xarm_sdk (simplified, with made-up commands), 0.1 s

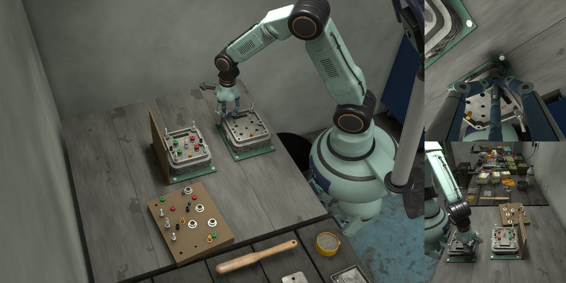R 298 -296 90, 0 1 -100, -89 -46 0, 8, tips 0 -12 146, 11 6 147, -10 7 146. Base. Camera 791 885 1287, -24 -64 -73, -94 34 1
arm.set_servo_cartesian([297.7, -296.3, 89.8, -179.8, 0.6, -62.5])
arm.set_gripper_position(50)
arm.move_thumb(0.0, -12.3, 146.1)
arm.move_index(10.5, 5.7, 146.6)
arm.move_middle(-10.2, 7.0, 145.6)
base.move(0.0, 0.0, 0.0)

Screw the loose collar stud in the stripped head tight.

arm.set_servo_cartesian([297.8, -295.4, 90.8, -180.2, 0.7, -89.0])
arm.set_gripper_position(0)
arm.move_thumb(0.0, 3.1, 137.3)
arm.move_index(-9.4, -6.7, 132.6)
arm.move_middle(8.0, -3.9, 132.9)
base.move(0.1, -0.2, 0.0)
